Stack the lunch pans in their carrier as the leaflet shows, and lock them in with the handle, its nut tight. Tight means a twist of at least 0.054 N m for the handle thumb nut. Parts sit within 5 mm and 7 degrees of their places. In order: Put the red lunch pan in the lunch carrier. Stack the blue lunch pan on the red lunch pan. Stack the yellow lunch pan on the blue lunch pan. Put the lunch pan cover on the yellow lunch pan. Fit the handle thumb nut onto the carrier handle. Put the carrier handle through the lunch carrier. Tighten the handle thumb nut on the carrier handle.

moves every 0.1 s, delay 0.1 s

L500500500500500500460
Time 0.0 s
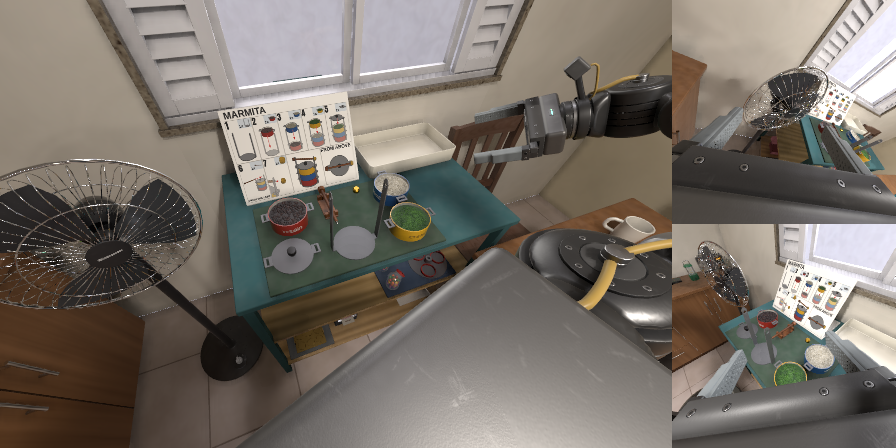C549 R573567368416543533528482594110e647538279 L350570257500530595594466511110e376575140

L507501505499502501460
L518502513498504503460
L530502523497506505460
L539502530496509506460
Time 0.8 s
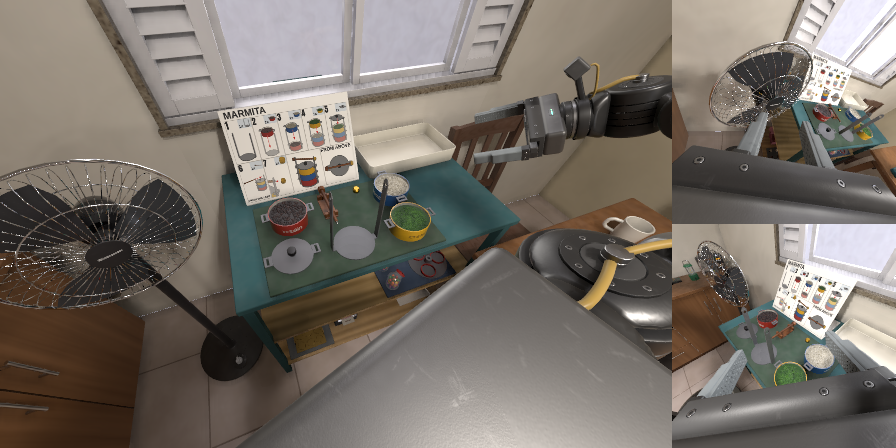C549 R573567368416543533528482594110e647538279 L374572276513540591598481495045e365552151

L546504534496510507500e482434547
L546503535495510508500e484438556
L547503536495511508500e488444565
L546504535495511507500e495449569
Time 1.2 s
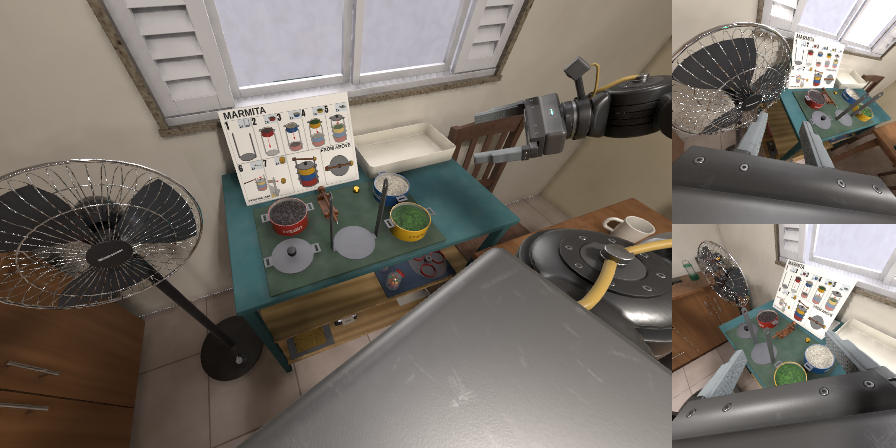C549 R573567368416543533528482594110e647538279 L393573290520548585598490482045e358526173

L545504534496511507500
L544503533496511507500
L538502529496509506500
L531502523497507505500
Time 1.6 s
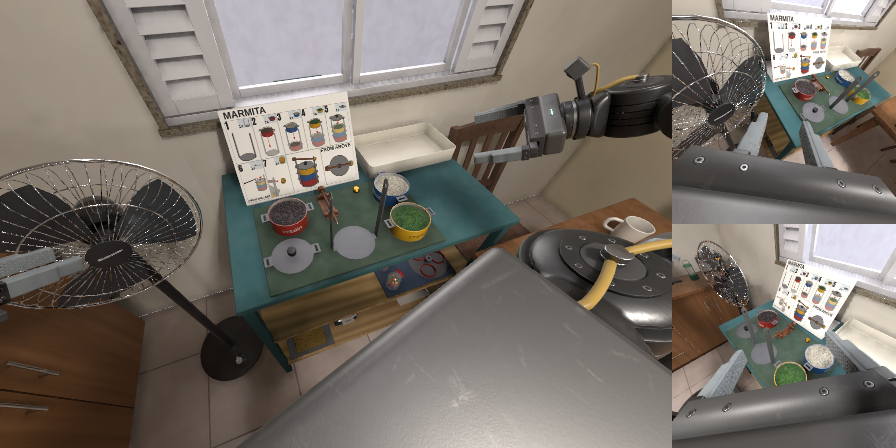C549 R573567368416543533528482594110e647538279 L410575303527555579595498469045e360509200

L520501514498504503500
L508500505500502501500
hold
hold
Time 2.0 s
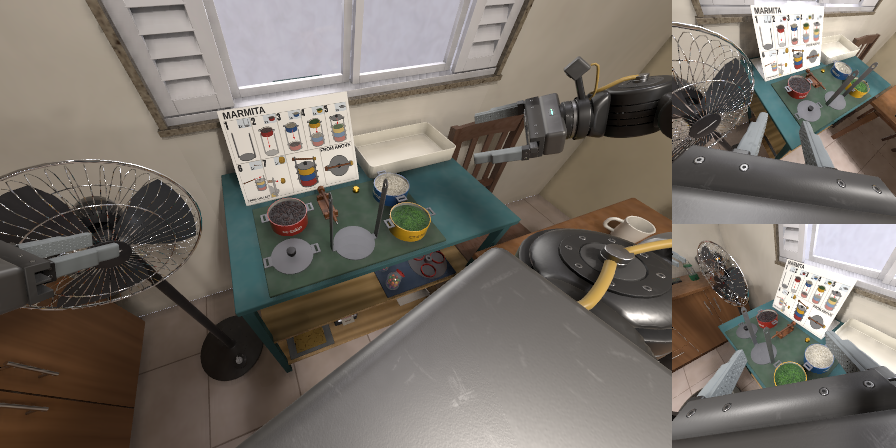C549 R573568368416543533528482594110e647538279 L415575306529557577594500465045e362506207

hold
B500500499
B500500495
B500500486
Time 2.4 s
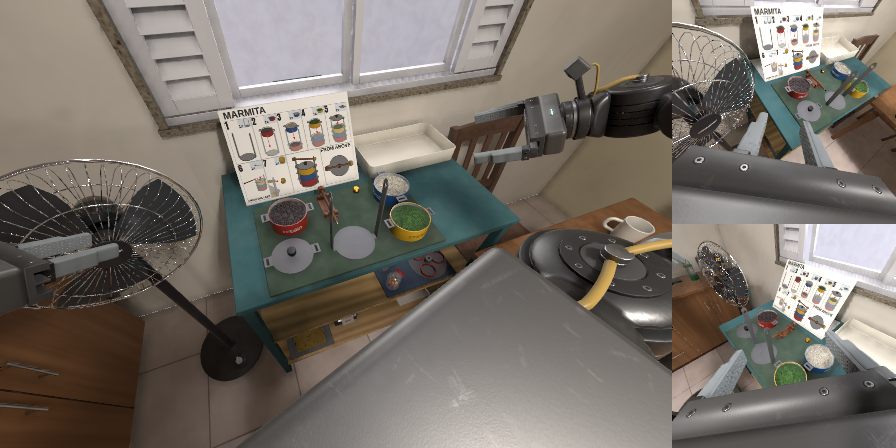C549 R573568368416543533528482594110e647538279 L415575306529557577594500465045e362506207

L500500500 B500500475
R501500499 B500500466
L501500501 B500500458
R502500500 B500500450
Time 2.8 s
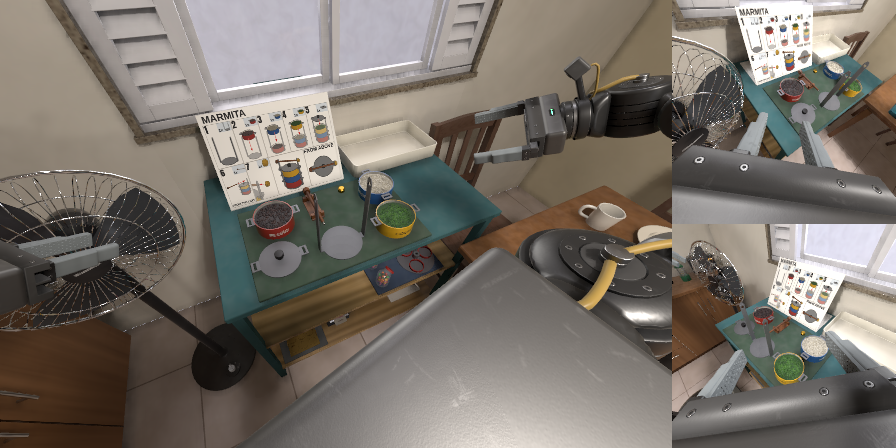C549 R573567367416543533528482594110e647538279 L415575307529557577594500465045e363506208

L501500501 B500500442
B500500435
R501500499 B500500431
B500500426
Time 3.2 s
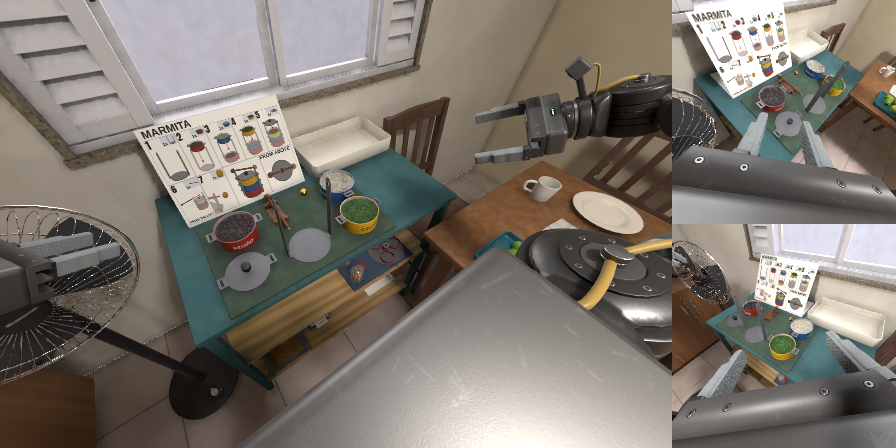C549 R574567367416543533528482594110e647538279 L415575307529557577594500465045e363506208

B500500422
L501499500 B500500420
B500500420
B500500419
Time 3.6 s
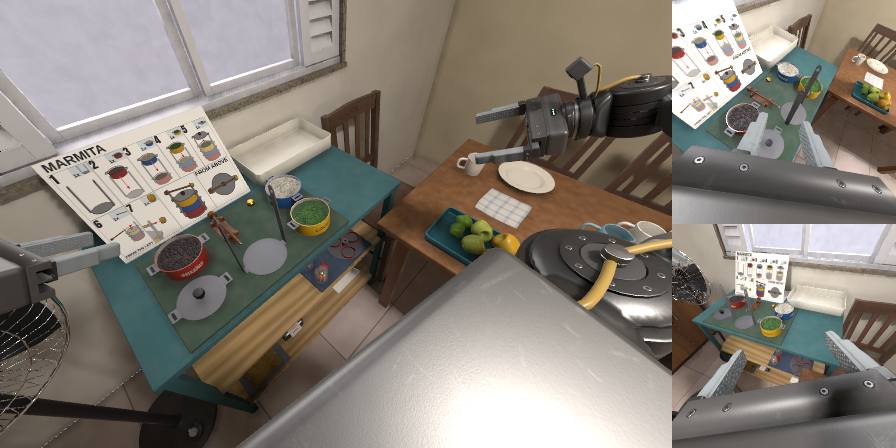C549 R574567367416543533528482594110e647538278 L415575307529557577594500465045e363506208

B500500419
B500500421
B500500426
B500500430
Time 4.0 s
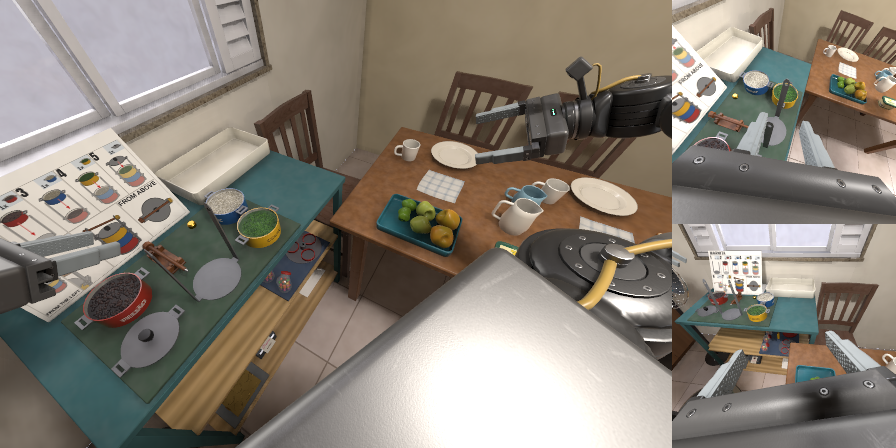C549 R574567367416543533528482594110e647538278 L415575307529557577594500465045e363506208

B500500435
B500500443
L499500499 B500500449
R499500500 B500500458
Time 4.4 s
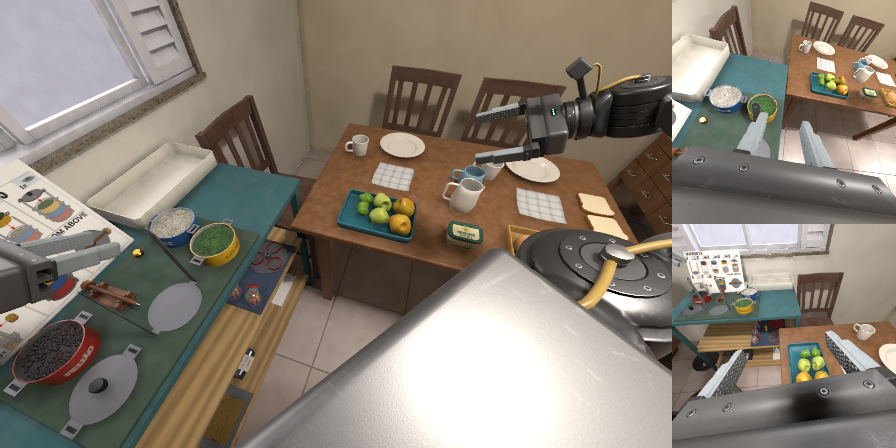C549 R574568367416543533528482594110e647538278 L415575307529557577594500465045e362506208

B500500466
B500500476
R498499500 L499500499 B500500486
B502500494
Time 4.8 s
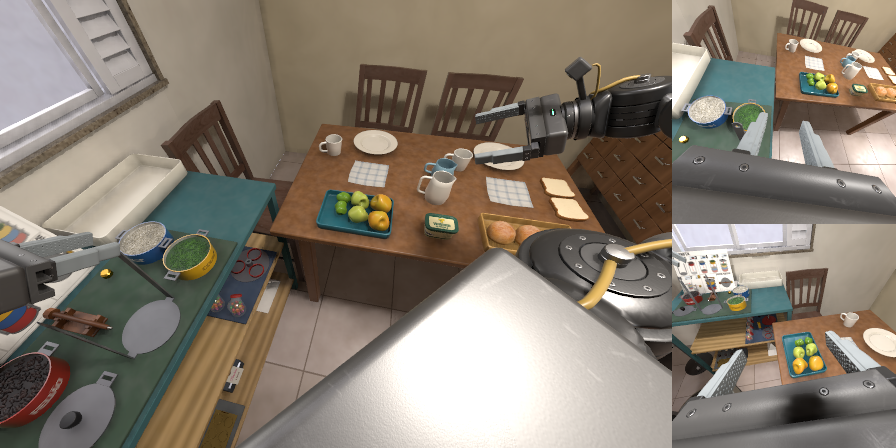C549 R573567367416543533528482594110e647538279 L415575307529557577594500465045e362506208

B511500499
R499500501 B526500500
L497502503499500500500 B539500500
B546500500
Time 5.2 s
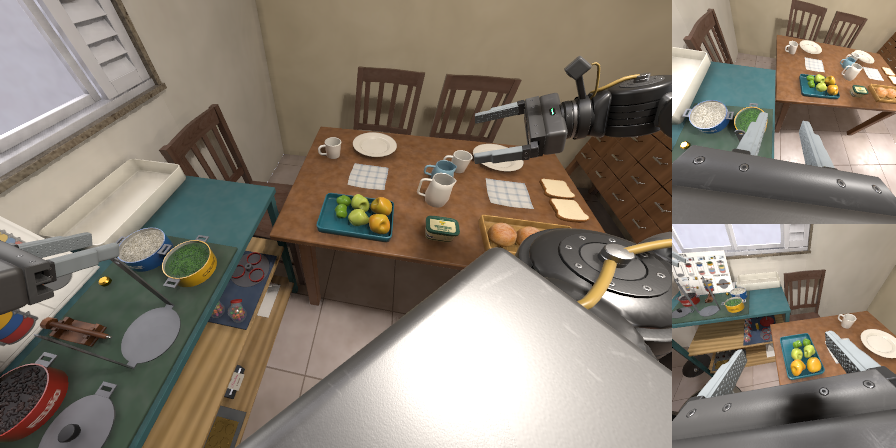C548 R573567368416543533528482594110e646538280 L415575307528557577594500465045e362506209

B543500500
B532500500
B515500501
B503500506
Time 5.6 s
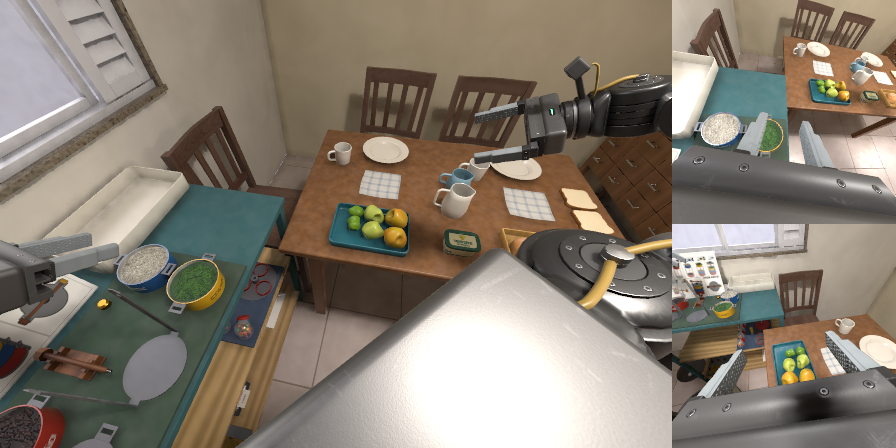C549 R574568367416544532527482595110e649538277 L415576306529558576594499465045e364506206

B499500516
B499500528
R495501503 B500500541
L496503503 B500500551
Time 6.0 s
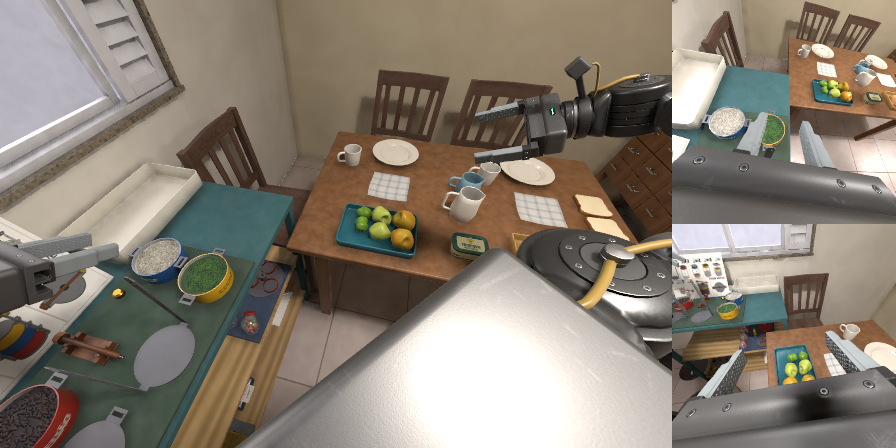C549 R573567368416543533528482594110e647538279 L415575307529558577594500465045e362506208

R497500501 B500500560
L500499496 B500500567
B500500573
R499500500 B500500576
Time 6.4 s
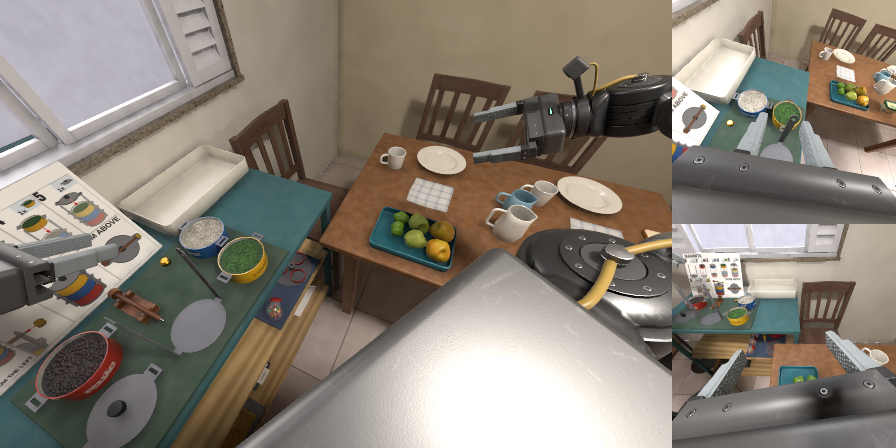C548 R573567368416543533528482594110e647538280 L415575306529558577594500465045e362506208

B500500577
L499500501 B500500576
B500500574
B500500569
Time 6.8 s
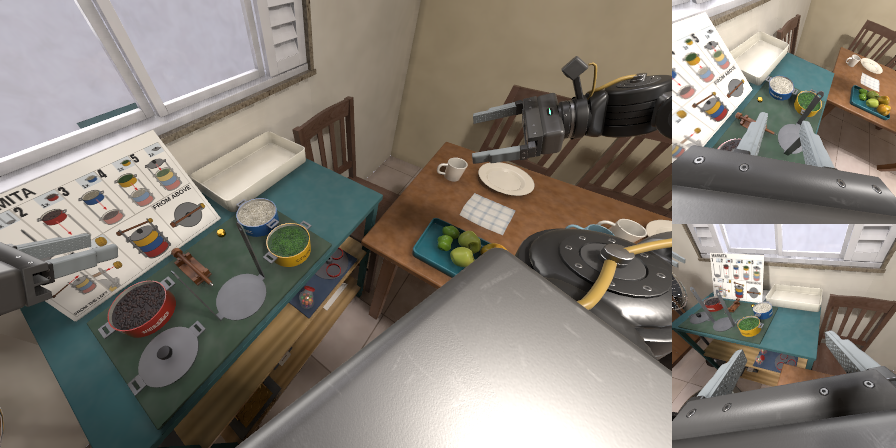C549 R573568368416543533527482594110e647538279 L415575306529558577594500465045e363506207

B500500562
R501500500 B500500553
B500500542
R502500500 L501500501 B500500531
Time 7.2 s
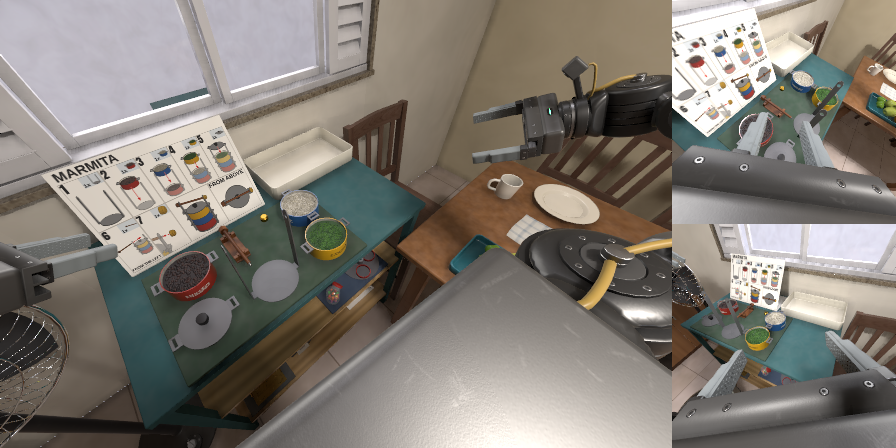C549 R573567368416543533527482594110e647538279 L415575306529558577594500465045e363506207

R502500499 B500500519
B500500508
R502500499 L501500501
hold
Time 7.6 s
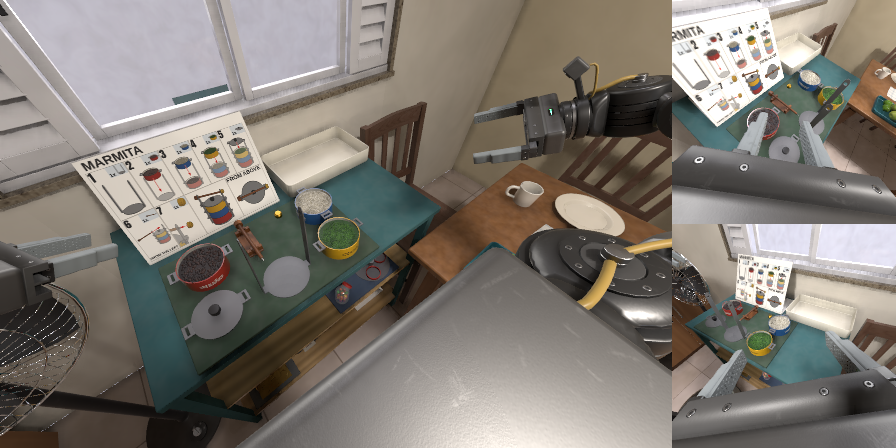C549 R573567368416543533528482594110e647538279 L415575306529558577594500465045e363506207

hold
hold
R498501500500499500460
R491511501500496498460
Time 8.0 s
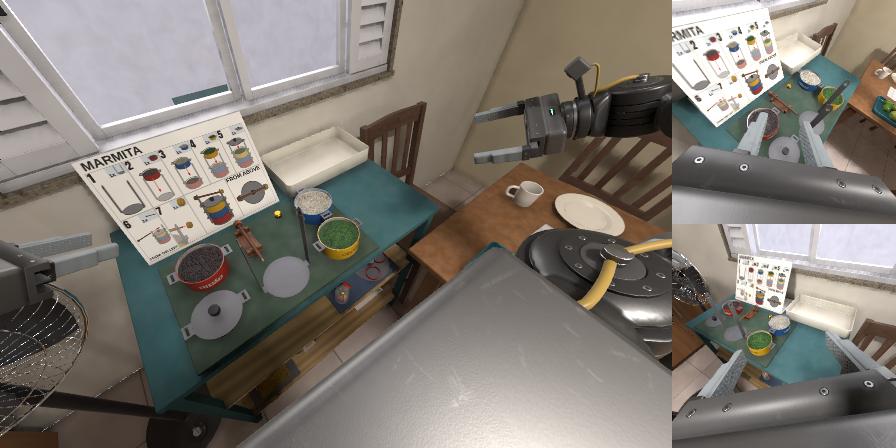C549 R573568368416543532527482595110e647538279 L415575307529558577594500465045e363506208

R483523504499491496460
R474535507498487494460
R469542508498484492460
R466545508498482492470
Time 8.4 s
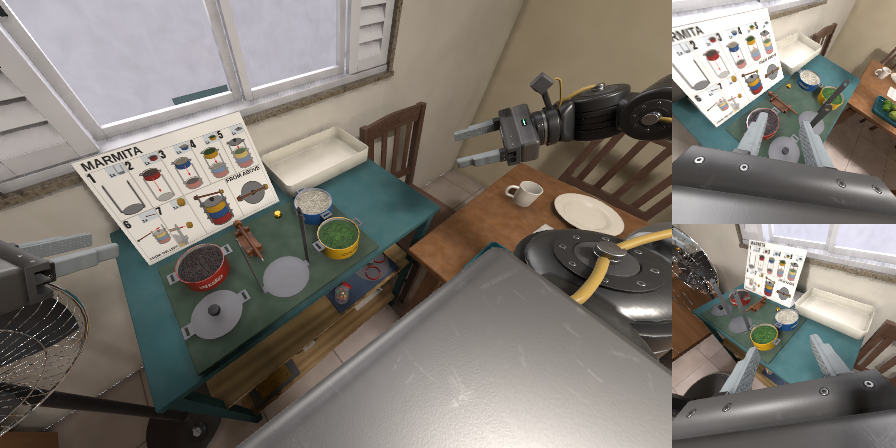C549 R564580370415550518510482598063e645537294 L415575307529558577594500465045e363506208

R466545507498482492500
R467545507497482492500
R468545507498482491500
R468544508498482491500
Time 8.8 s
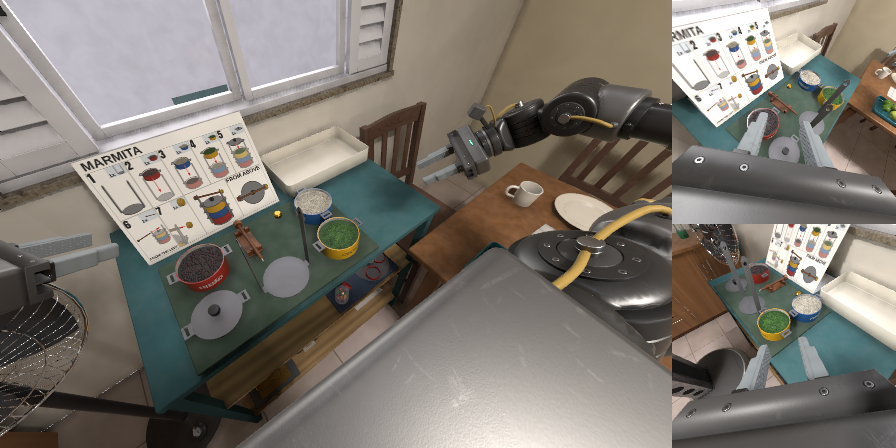C549 R550598373420559494483486597041e636542319 L415575307529558577594500465045e363506208

R467545508498482491500
R467545508498482492500
R468545508498483492500
R468544508498483491500e443531551
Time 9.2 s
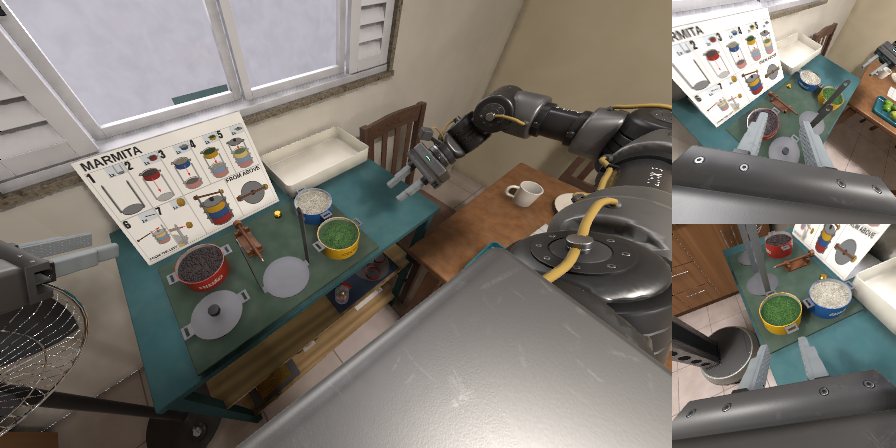C549 R538617376431567473458492590041e619557341 L415575307529558577594500465045e363506207

R468544507498483491500e438522547
R470539504499485493500e445511536
R474535499500489495500e458506525
R481529494500494496500e474506513
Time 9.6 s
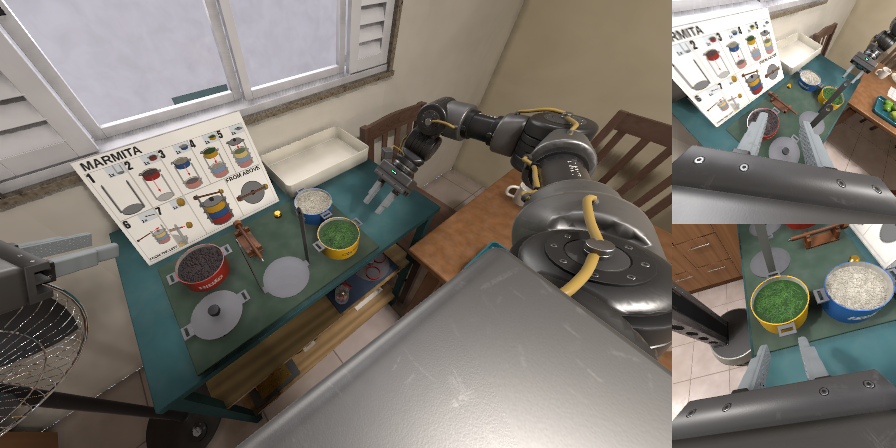C549 R526633377444572459439499580041e598564356 L415575306529558577594500465045e363506207

R486522492e487508505
R493513494
R497504498
hold
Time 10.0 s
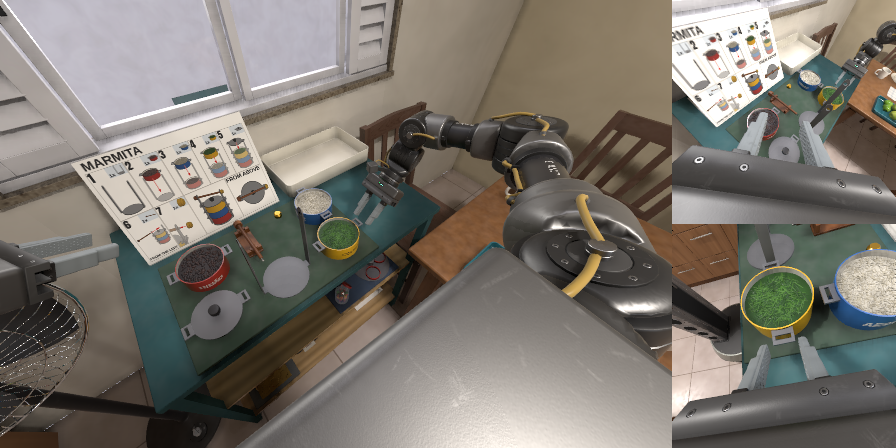C549 R521639375447573457438500578041e594566357 L415575307529558577594500465045e363506208

hold
hold
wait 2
R496506497
R492511495500500501500
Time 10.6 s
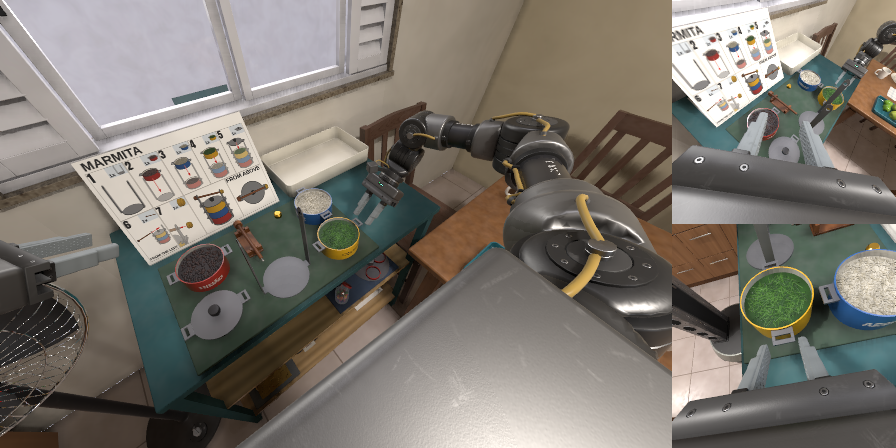C549 R521640375447573458438500579041e594566357 L415575307529558577594500465045e363506208

R490512494
R492510494
R493509494
R494508495
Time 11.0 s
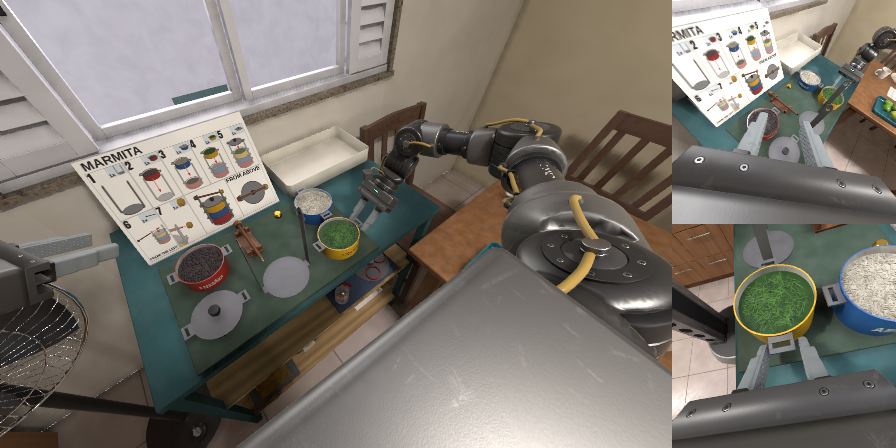C549 R518644373446573458438500579041e593569357 L415575307529558577594500465045e363506208

R496506497
hold
hold
R500499500500500500460
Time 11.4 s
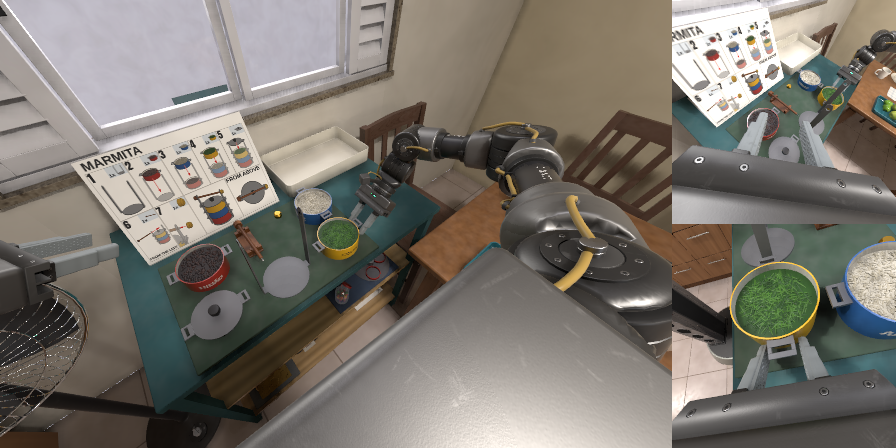C549 R517646372446573458438500578041e592570357 L415575307529558577594500465045e363506208

hold
hold
hold
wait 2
R504495498
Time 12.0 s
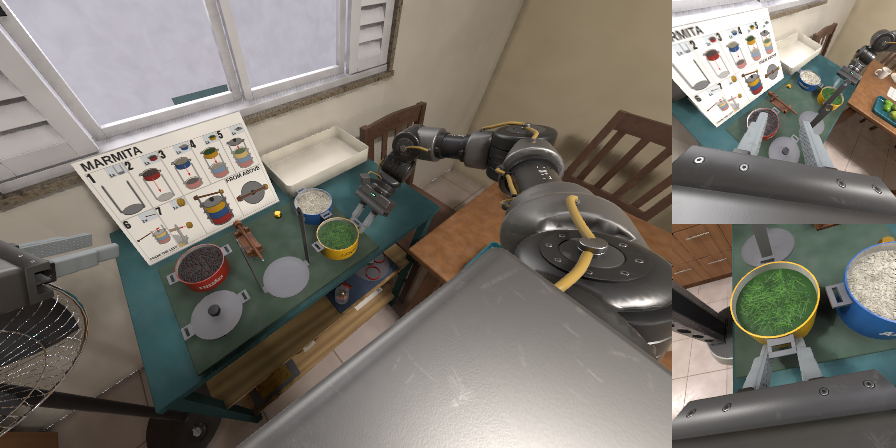C549 R517646372446573458438500578032e592570357 L415575307529558577594500465045e363506208

R508490497
R513491495
R515497494
R512504495
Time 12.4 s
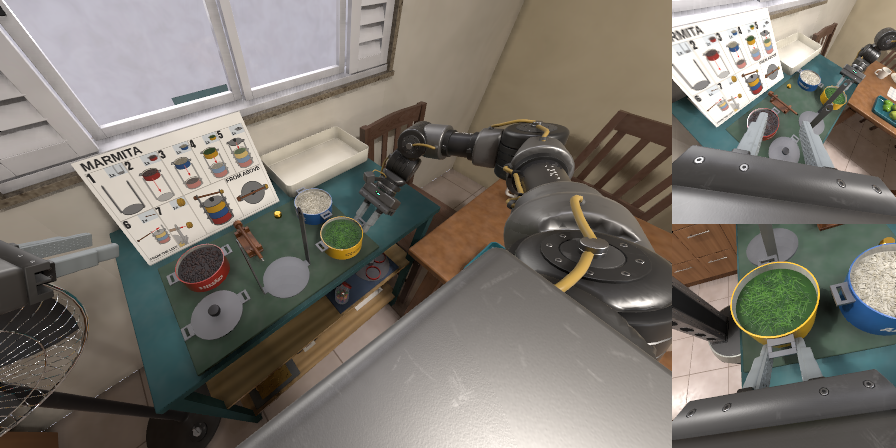C549 R521644370446573458438500579032e597568355 L415575307529558577594500465045e363506208

R505507497500500501513
R501506499
hold
hold
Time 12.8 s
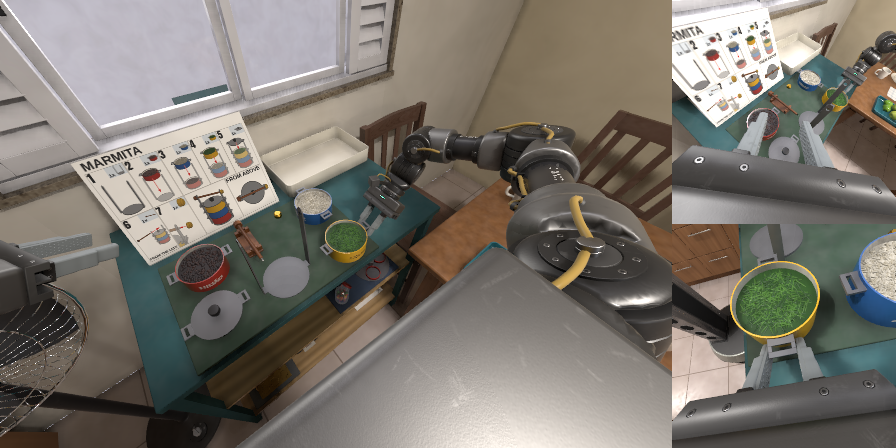C549 R523646370446573458438499579045e598569355 L415575307529558577594500465045e363506207

hold
hold
hold
R505487504 L492503489500501500500
R509474508500500500495 L483506476500502500500
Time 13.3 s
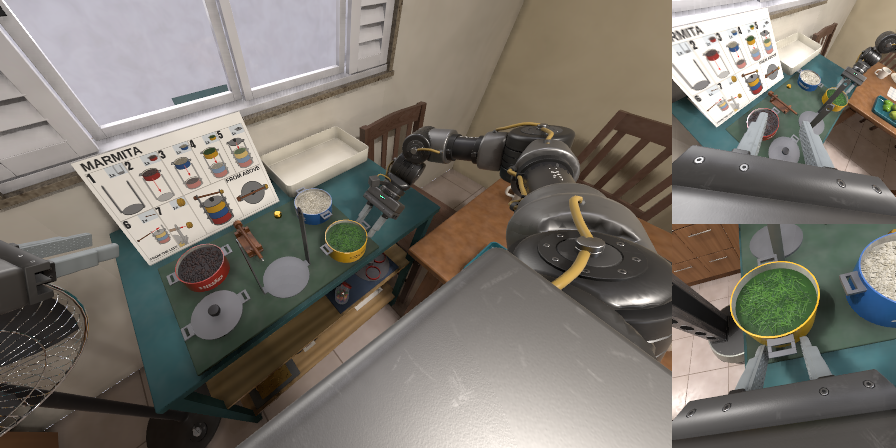C549 R523645370446573458438499579045e598568354 L414576305529558576594500465045e362507205

R507463509 L474509462500503500500
R496461506 L470512455499504500500
R475474500 L469516453499504500500
R455490493 L471520454499503500500
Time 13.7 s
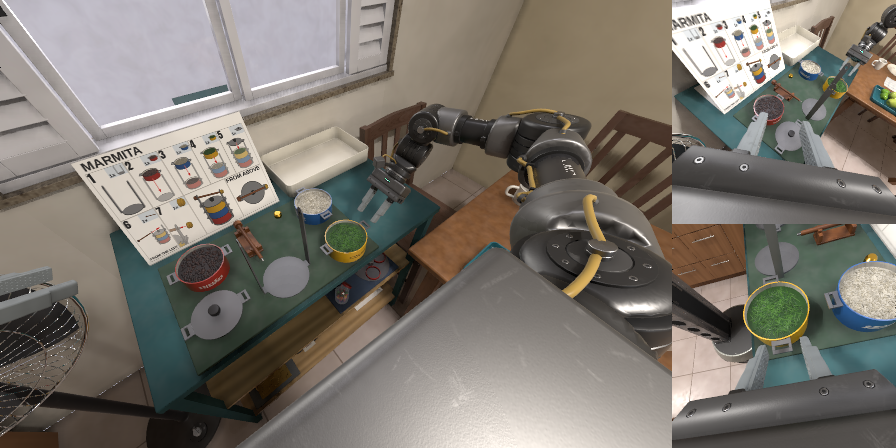C548 R521631373446573458438499579045e598563356 L403580289532558575592500460045e358519183

R444500489 L473524455499502501500
R442502488 L475528455
R442502487500500500500 L478531455
R442501487 L481534456
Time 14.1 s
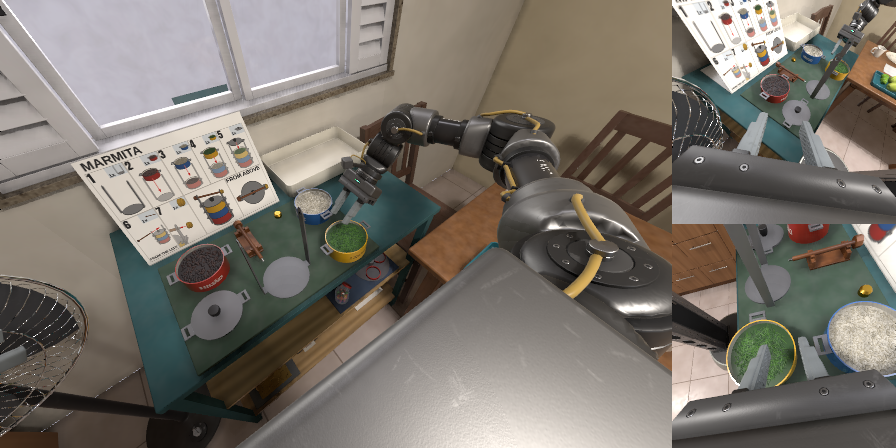C549 R499631368446573458438500578040e585567361 L393591271533558574591501459045e362542157

R442501487 L484538459e526580458
R442502488 L488542463499499500500e530569466
R442502488 L495548474499497500500e526547477
R444502489 L502550488499496500500e516526488
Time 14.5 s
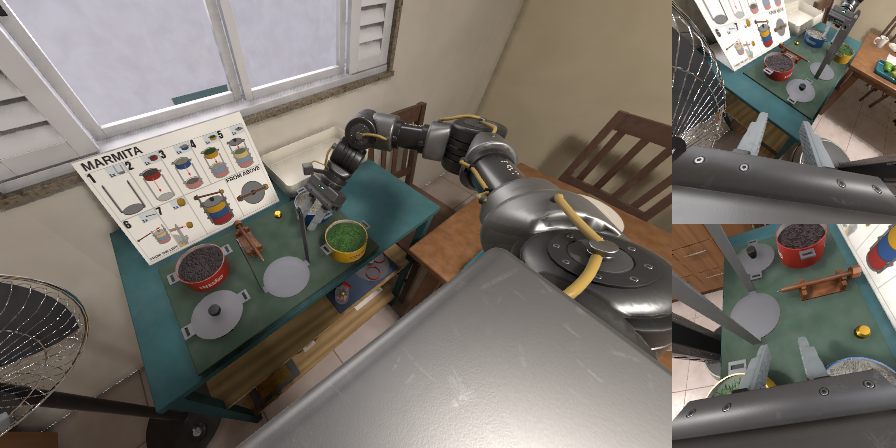C548 R475632363447573457438500578040e567571365 L388607256532558575592500460045e373570143

R451501490 L509542504499496500500e499501502
R459501492 L513531514499496500500e489495513
R464501493 L514524520499496501500e487504518
R466502492500500500500 L516521522499496501500e494529521
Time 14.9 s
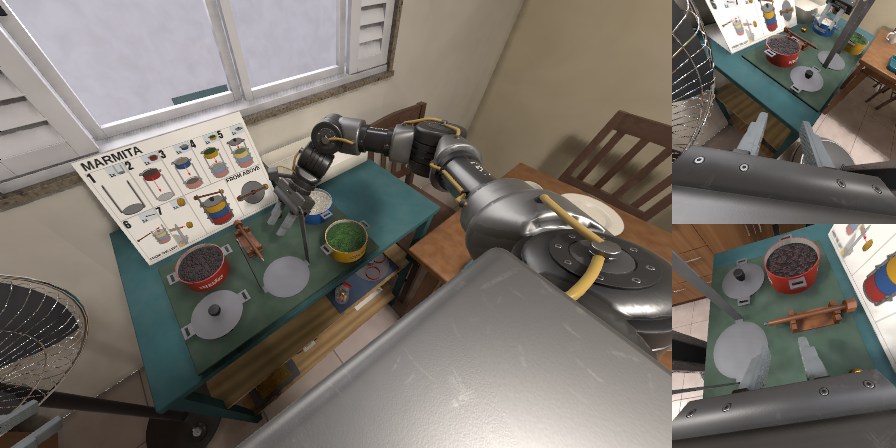C549 R457632359446573458438500578040e551573365 L393622260529559576594500465045e371572146

R465501491 L518518524498496501500e501550526
R463501492 L520516526497497501500e502553532
R463503491500501500500 L524514531495497501500e498549546
R464509490 L529513536492497502500e493545565
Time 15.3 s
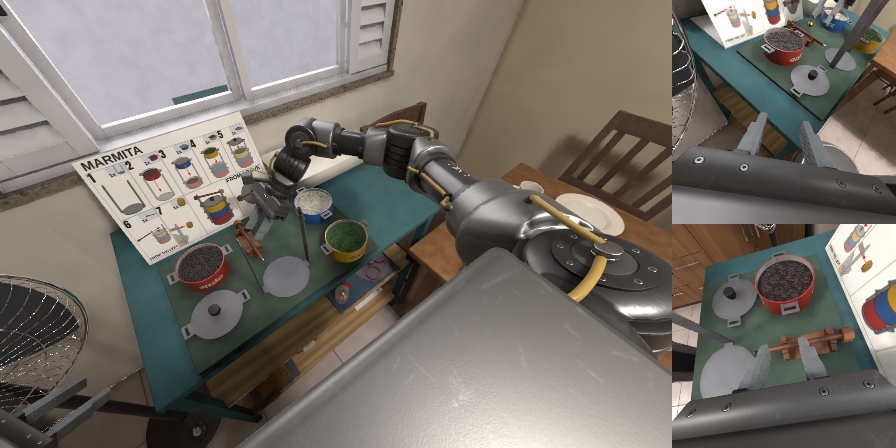C548 R442633356447573457438500578040e537574364 L401629271524562574595500469045e371591159

R468513489 L534509539490497503500
R476516489 L535504538488497503500
R485514491 L532500535487497504500
R493508495 L529497532487498504500e489484608
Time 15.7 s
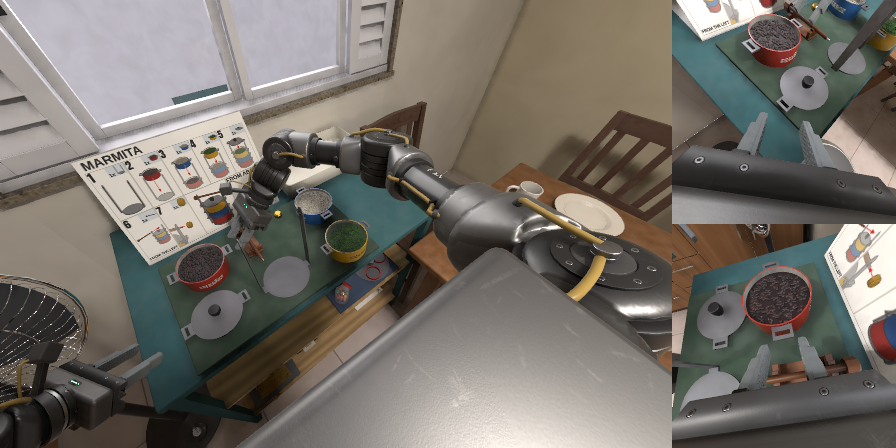C549 R432639351446573457438500579040e527576360 L415632286519574565596499473045e367602196

R498502498500500500500 L527496530488498504500e488460599
L525499528488498504500e493449590
L523506528489498504500e503455578
L520512526490498503500e511470561
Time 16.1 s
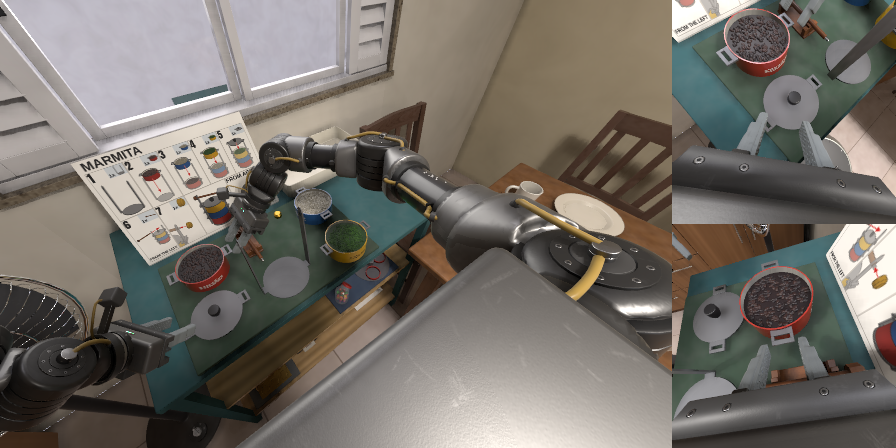C549 R431640351446573457438501579040e526577360 L425632298513584553597500476045e365587233

L515517522e511486536
L509517515497500500500e507497516
L503511506e503501504
hold
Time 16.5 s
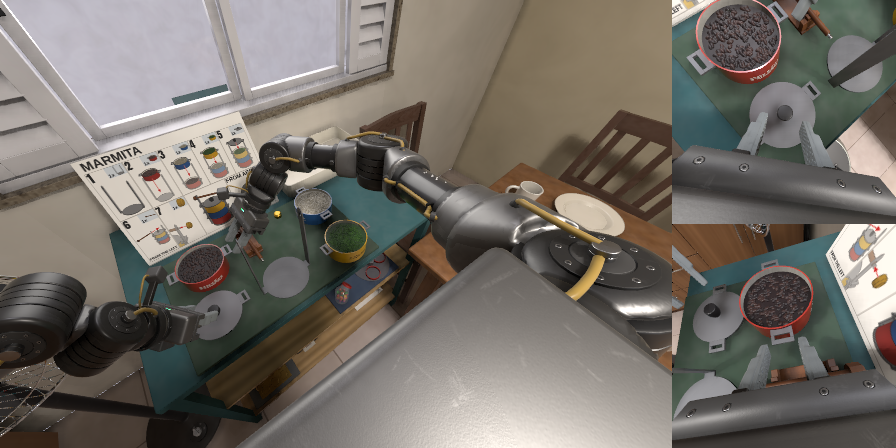C549 R431640351446573457438501579040e526577360 L429638305512587548597500477045e368583243

hold
L501500500
hold
hold
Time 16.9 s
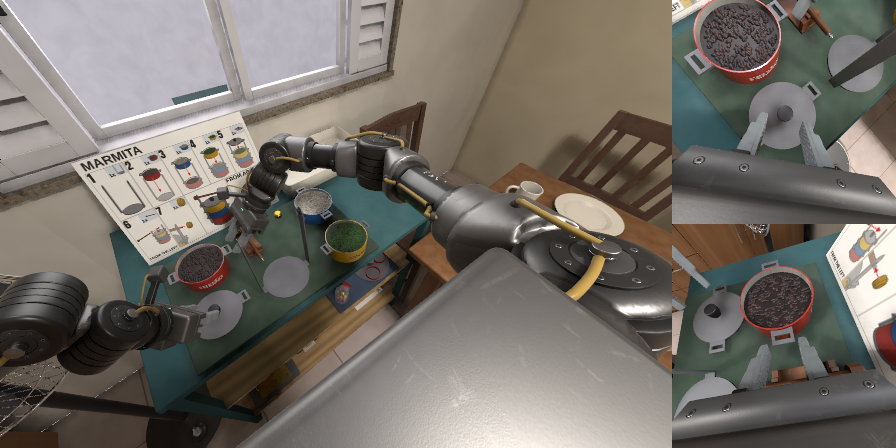C549 R431639351446573457438500579040e526577360 L429638305512587548597500477045e368583242

R500500500
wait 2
R496505497
R492510494501500500500
R491512493
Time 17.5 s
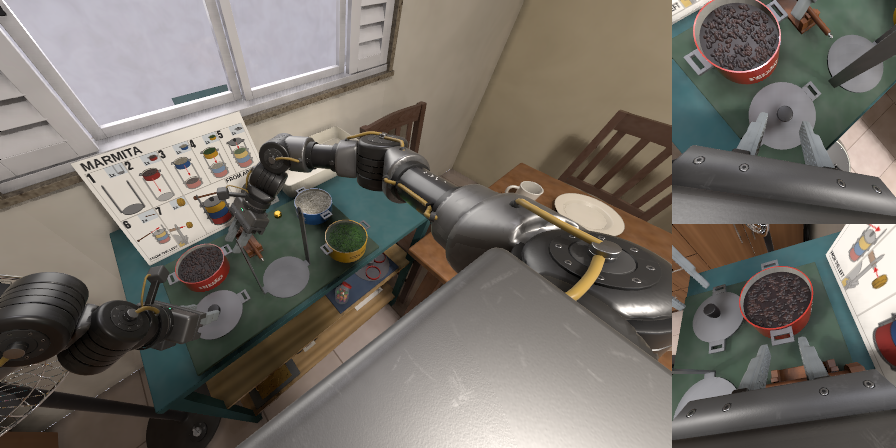C549 R430641350446573457438500579040e524578359 L429638305512587548597500477045e368583242

R492510494
R494509495
R495508495
R496505497
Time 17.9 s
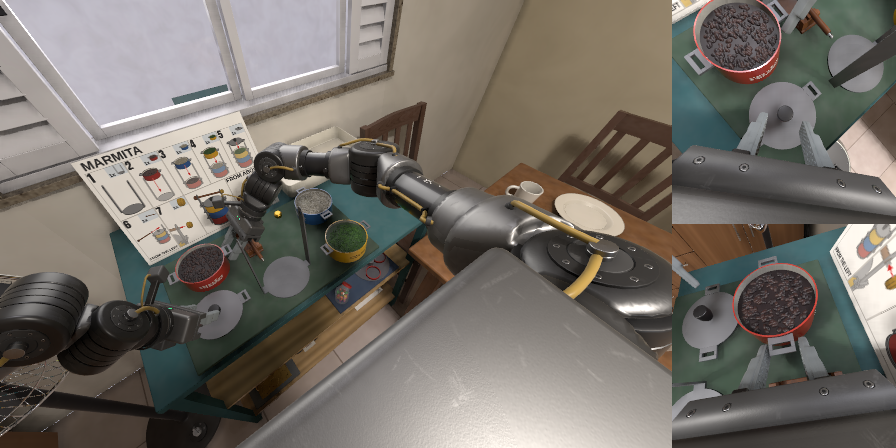C549 R427645348447573458438500579040e522580358 L429638305512587548597500477045e368583243

hold
hold
R500500500500500500460
hold
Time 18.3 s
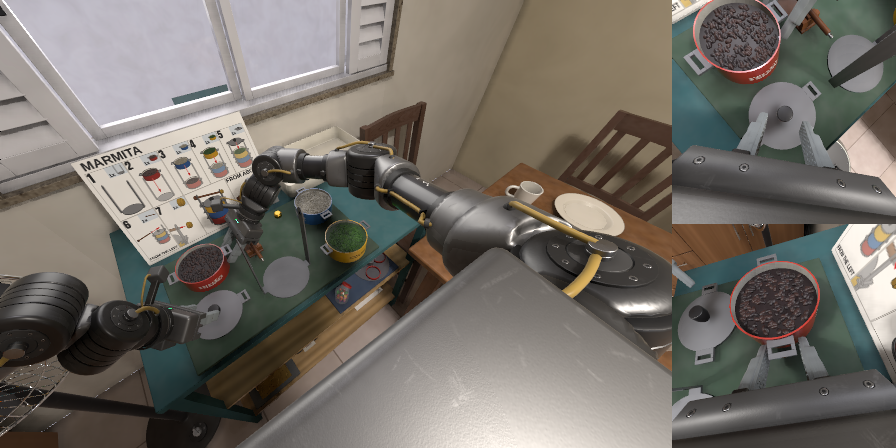C549 R427646347447573458438500579040e521580357 L429638305512587548597500477045e368583242

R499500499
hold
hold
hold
